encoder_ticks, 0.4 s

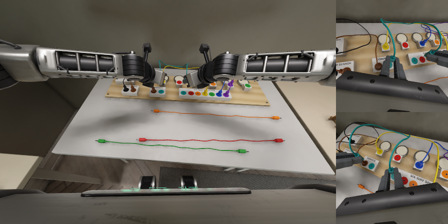R joints 89 45 -105 112 45 -45 58, 525 -95 125, 61 35 -71, 50 -87 0, 12. L joints 88 31 -103 106 41 -53 70, 536 32 126, 64 -30 -71, -42 -91 0, 12. Torso joints 382. Base. Head -1 55. Camera 112 -1 464, 57 -1 -82, -1 -100 0
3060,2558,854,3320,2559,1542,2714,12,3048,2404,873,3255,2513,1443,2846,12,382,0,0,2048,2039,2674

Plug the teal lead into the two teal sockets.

2988,2542,842,3285,2465,1572,2753,0,2958,2396,883,3222,2430,1456,2854,0,383,0,0,2048,2039,2674
